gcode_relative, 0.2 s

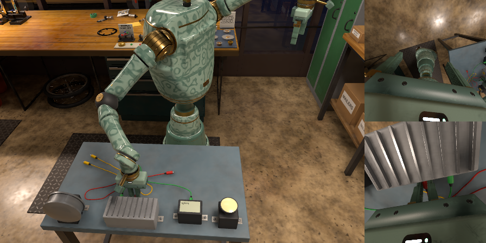R 210 -658 47, 8 -11 -99, -87 -49 -2, 12. L 510 135 478, 1 0 -100, 0 -100 0, 110. Base. Camera 723 -1021 937, -45 61 -65, 83 56 -4

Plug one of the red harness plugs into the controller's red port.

T1 G91 G1 X-0.1 Y-1.7 Z0.9 A0.0 B0.0 C0.0 S0.3
